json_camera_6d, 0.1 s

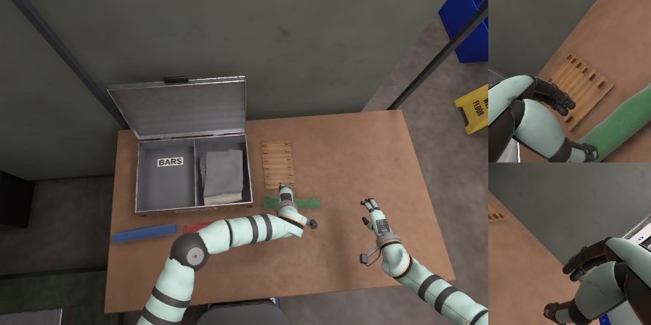R 394 161 916, -5 -14 99, -7 -99 -14, 40, tips 13 13 104, 18 66 105, 4 66 105. L 139 131 978, -2 31 95, 2 95 -31, 50, tips 13 -8 104, 18 -70 105, 4 -71 105. Base. Camera 1891, 0 -35 -94
{"right": {"position": [0.394, 0.161, 0.916], "rotation": [-0.996, 0.079, -0.036, -0.074, -0.987, -0.142], "gripper": 0.040, "thumb": [0.013, 0.013, 0.104], "index": [0.018, 0.066, 0.105], "middle": [0.004, 0.066, 0.105]}, "left": {"position": [0.139, 0.131, 0.978], "rotation": [1.000, -0.010, 0.019, 0.015, 0.952, -0.307], "gripper": 0.050, "thumb": [0.013, -0.008, 0.104], "index": [0.018, -0.070, 0.105], "middle": [0.004, -0.071, 0.105]}, "base": [0.000, 0.000, 0.000]}

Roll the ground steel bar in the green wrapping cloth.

{"right": {"position": [0.389, 0.157, 0.918], "rotation": [-0.996, 0.081, -0.032, -0.076, -0.988, -0.137], "gripper": 0.040, "thumb": [0.013, 0.013, 0.104], "index": [0.018, 0.066, 0.105], "middle": [0.004, 0.066, 0.105]}, "left": {"position": [0.134, 0.127, 0.981], "rotation": [1.000, -0.013, 0.014, 0.017, 0.950, -0.312], "gripper": 0.050, "thumb": [0.013, -0.008, 0.105], "index": [0.018, -0.071, 0.105], "middle": [0.004, -0.071, 0.105]}, "base": [0.000, 0.000, 0.000]}
